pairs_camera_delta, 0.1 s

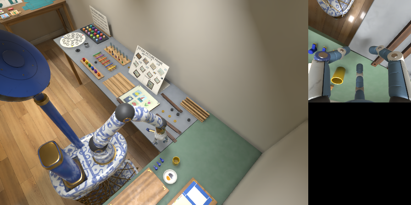R 42 280 1365, -1 59 81, 73 -55 40, 50, tips 0 -33 147, 29 16 147, -29 17 147. Base. Camera 2186, 0 -59 -81

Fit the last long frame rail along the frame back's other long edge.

position x=+0 y=+0 z=+1 rotation rx=-0.1 ry=+0.0 rz=+0.0 grip=+1 thumb thumb_x=+0 thumb_y=+0 thumb_z=+0 index index_x=+0 index_y=+0 index_z=+0 middle middle_x=+0 middle_y=+0 middle_z=+0 | base forward=+36 left=+31 turn_left=-0.1
